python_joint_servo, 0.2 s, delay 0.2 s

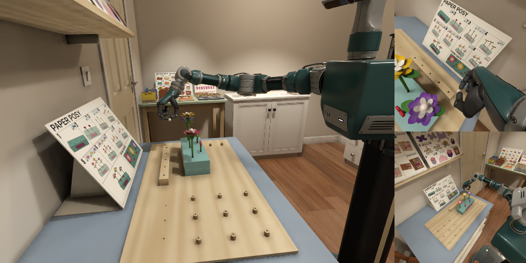R joints 79 44 -65 64 97 -68 -10, 682 -208 150, -14 24 -96, 87 50 0, 1, tips 17 34 106, 18 57 109, 6 44 68, -10 41 61, -21 40 55. Torso joints 615. Base. Camera 490 691 404, 7 -94 -32, -100 -7 -3
arm.servo_j([1.384, 0.764, -1.139, 1.113, 1.691, -1.193, -0.167])
arm.gripper.move(0.001)
arm.move_thumb(0.017, 0.034, 0.106)
arm.move_index(0.018, 0.057, 0.109)
arm.move_middle(0.006, 0.044, 0.068)
arm.move_ring(-0.010, 0.041, 0.061)
arm.move_little(-0.021, 0.040, 0.055)
torso.move(0.615)
base.move(0.000, 0.000, 0.000)

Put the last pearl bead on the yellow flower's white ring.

arm.servo_j([1.497, 0.810, -1.149, 1.346, 1.674, -1.268, 0.080])
arm.gripper.move(0.000)
arm.move_thumb(0.017, 0.036, 0.105)
arm.move_index(0.019, 0.053, 0.107)
arm.move_middle(0.006, 0.043, 0.069)
arm.move_ring(-0.010, 0.041, 0.060)
